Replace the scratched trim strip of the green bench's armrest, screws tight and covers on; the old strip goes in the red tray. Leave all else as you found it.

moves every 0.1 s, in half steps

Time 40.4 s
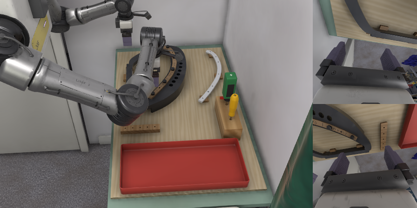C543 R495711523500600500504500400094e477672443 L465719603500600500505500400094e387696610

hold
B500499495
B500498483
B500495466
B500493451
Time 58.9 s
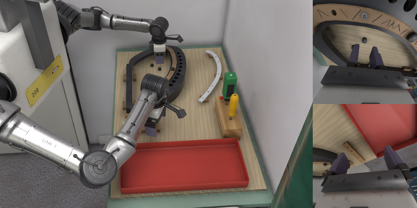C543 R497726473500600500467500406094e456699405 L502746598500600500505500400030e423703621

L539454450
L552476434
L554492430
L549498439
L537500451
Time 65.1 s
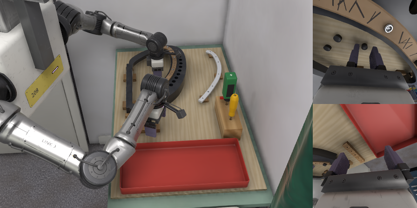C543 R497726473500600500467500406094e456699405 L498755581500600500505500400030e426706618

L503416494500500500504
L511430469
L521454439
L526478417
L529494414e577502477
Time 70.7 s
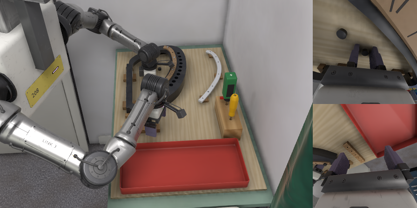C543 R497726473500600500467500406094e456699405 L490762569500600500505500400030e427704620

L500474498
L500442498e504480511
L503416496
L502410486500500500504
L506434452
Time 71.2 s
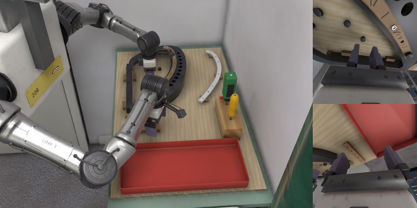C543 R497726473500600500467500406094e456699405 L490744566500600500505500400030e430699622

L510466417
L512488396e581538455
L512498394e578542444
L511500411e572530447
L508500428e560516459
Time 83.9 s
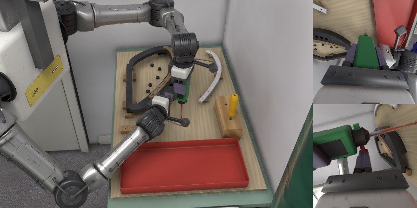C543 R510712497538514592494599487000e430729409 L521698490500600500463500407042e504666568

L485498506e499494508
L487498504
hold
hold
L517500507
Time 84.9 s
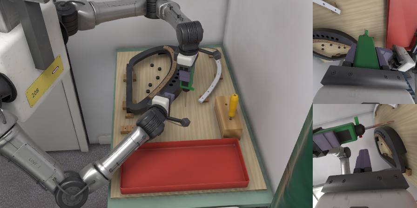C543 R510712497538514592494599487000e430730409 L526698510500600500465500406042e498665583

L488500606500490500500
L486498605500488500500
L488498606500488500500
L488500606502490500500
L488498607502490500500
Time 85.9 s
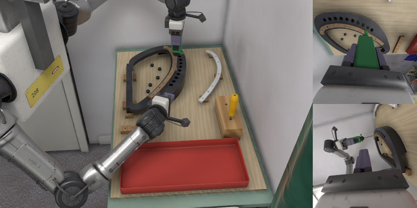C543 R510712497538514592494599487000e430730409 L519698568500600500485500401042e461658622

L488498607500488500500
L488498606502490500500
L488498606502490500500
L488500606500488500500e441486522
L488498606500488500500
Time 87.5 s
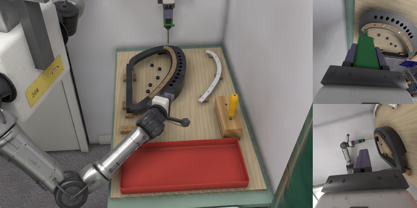C543 R510712497538514592494599487000e430730409 L512703625500600500505500400042e431649633

L498524500
L500516500
L500514500
L500514498
hold
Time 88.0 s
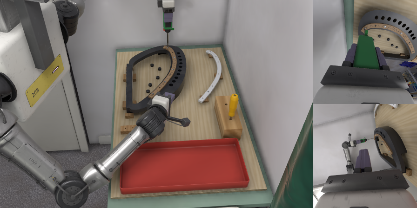C543 R511712497538514592494599487000e430729409 L512707626499600500505500400042e431649632

hold
L498512498
hold
hold
hold
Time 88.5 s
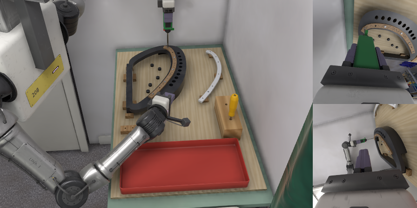C543 R511712497538514592494599487000e430730409 L512707626499600500505500400042e431649632

hold
hold
hold
hold
hold
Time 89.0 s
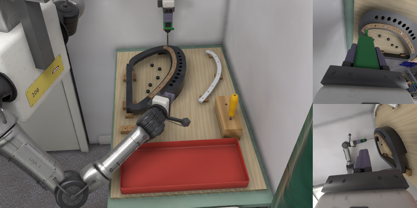C543 R511712497538514592494599487000e430730409 L512707626499600500505500400042e431649632

hold
hold
hold
hold
hold
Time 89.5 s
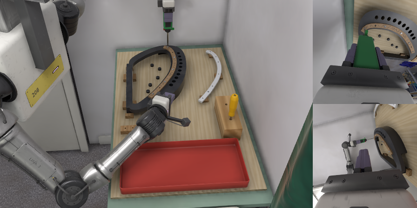C543 R511712497538514592494599487000e430730409 L512707626499600500505500400042e431649632

hold
hold
hold
hold
hold
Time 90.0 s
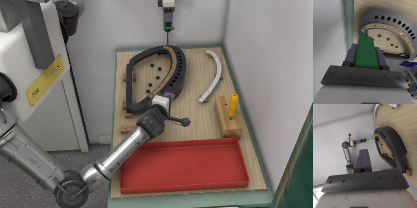C543 R511712497538514592494599487000e430730409 L512706626499600500505500400042e431649632

hold
hold
hold
hold
hold
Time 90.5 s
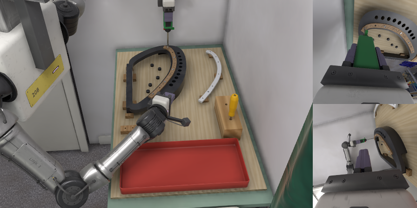C543 R511712497538514592494599487000e430730409 L512706626499600500505500400042e431649632

hold
L498504498
L501488496
L504476487
L510468475
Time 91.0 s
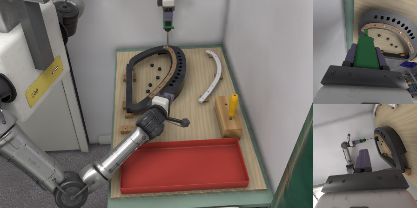C543 R510712497538514592494599487000e430730409 L512704624500600500504500400042e431649632

L515480458
L518492444
L519500438
L520500441
L520498444
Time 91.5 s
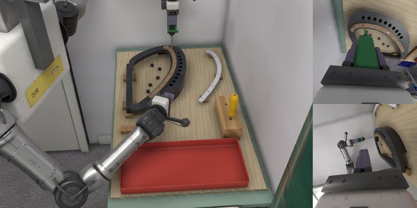C543 R510712497538514592494599487000e430730409 L517702610500600500504500400042e438650631

L517498450
L511498469
hold
hold
hold
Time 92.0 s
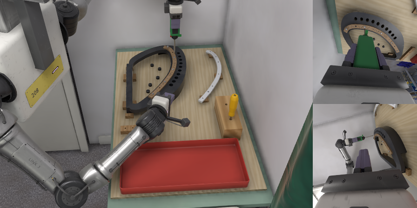C543 R510712497538514592494599487000e430730409 L519702603500600500505500400042e442652630

L500498500
hold
L500506500
L500520500
L500526500
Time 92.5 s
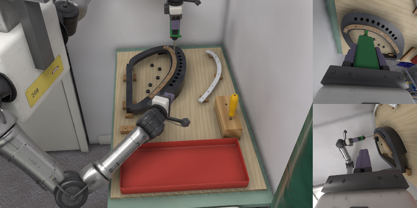C543 R510712497538514592494599487000e430730409 L519704603500600500505500400042e442652630

L502520500
L502514500
L500514500
L498512500
hold
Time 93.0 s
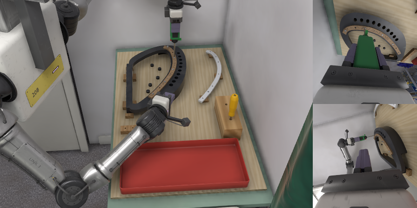C543 R511712497538514592494599487000e430729409 L519707603499600500504500400042e443652630

hold
L498514498
hold
hold
hold
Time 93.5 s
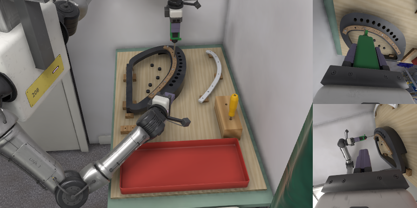C543 R511712497538514592494599487000e430730409 L519707603499600500505500400042e443652630

hold
hold
hold
hold
hold
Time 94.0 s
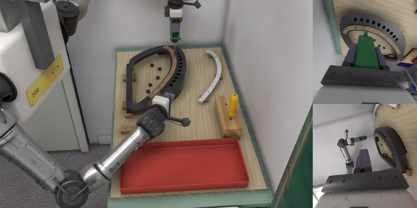C543 R511712497538514592494599487000e430730409 L519707603499600500504500400042e443652630

hold
hold
hold
hold
hold
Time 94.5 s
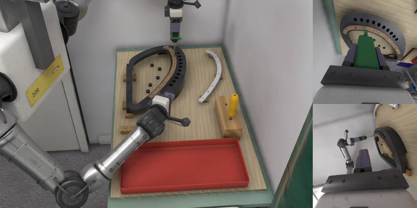C543 R511712497538514592494599487000e430730409 L519706603499600500504500400042e443652630

hold
hold
hold
hold
hold
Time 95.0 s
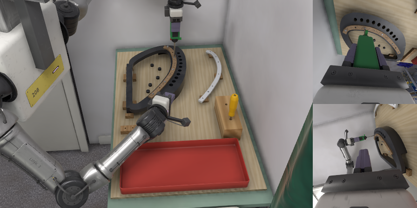C543 R511712497538514592494599487000e430730409 L519706603499600500505500400042e443652630

hold
hold
hold
hold
hold
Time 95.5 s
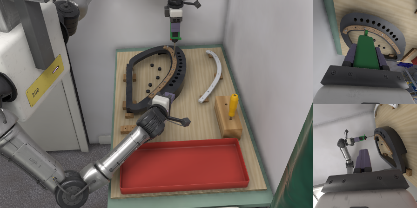C543 R511712497538514592494599487000e430730409 L519706603499600500504500400042e443652630

hold
hold
hold
hold
hold
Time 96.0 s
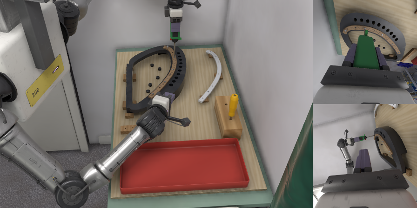C543 R511712497538514592494599487000e430730409 L519706603499600500504500400042e443652630

hold
hold
hold
hold
hold
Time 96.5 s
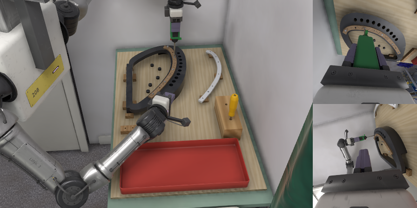C543 R511712497538514592494599487000e430730409 L519706603499600500505500400042e443652630

hold
L496516497
L498502498
L499488496
L498474486
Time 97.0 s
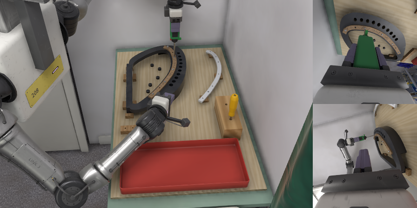C543 R510712497538514592494599487000e430730409 L519706603500600500505500400042e442652630

L498470473
L495480457
L494494442
L493498436
L493498436
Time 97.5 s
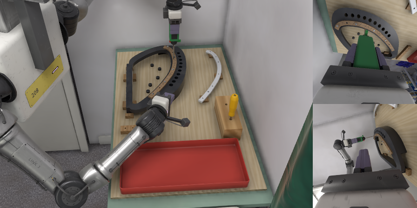C543 R510712497538514592494599487000e430730409 L518702590500600500505500400042e446653629

L494500440
L495500446
L496498467
hold
hold
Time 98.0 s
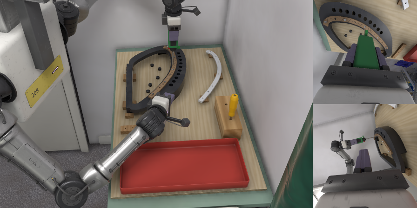C543 R510712497538514592494599487000e430730409 L516702579500600500505500400042e450654627

hold
hold
hold
L502514500
L504526501
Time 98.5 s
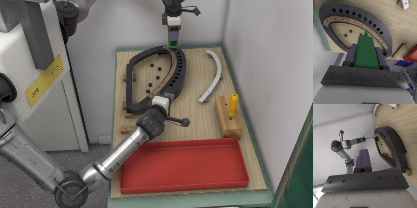C543 R510712497538514592494599487000e430730409 L516703580500600500505500400042e450654627

L502526500
L500518500
L500514500
L500512500
hold
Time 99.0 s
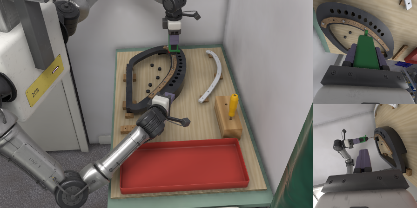C543 R511712497538514592494599487000e430729409 L517707580499600500504500400042e451655627

L498514498
hold
hold
L498514500
hold
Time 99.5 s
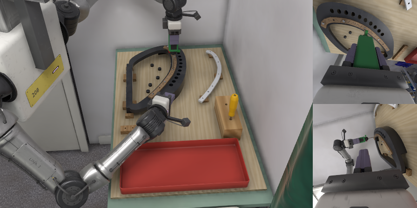C543 R511712497538514592494599487000e430730409 L517707580499600500504500400042e451655627

hold
hold
hold
hold
hold
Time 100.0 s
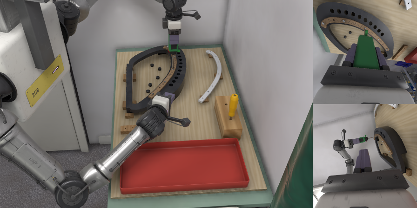C543 R511712497538514592494599487000e430730409 L517707580499600500504500400042e451655627

hold
hold
hold
hold
hold
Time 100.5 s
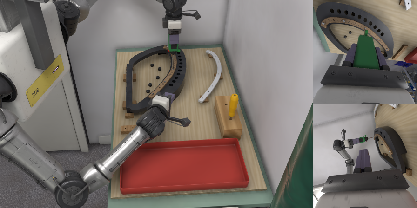C543 R511712497538514592494599487000e430730409 L517706580499600500504500400042e451655627

hold
hold
hold
hold
hold
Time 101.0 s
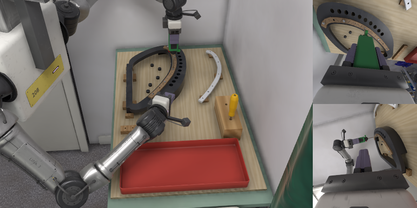C543 R511712497538514592494599487000e430730409 L517706580499600500504500400042e451655627

hold
hold
hold
hold
hold
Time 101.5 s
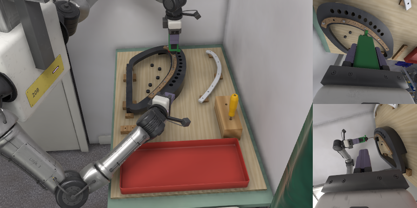C543 R511712497538514592494599487000e430730409 L517706580499600500504500400042e451655627

hold
hold
L498504498
L498488498
L494476487
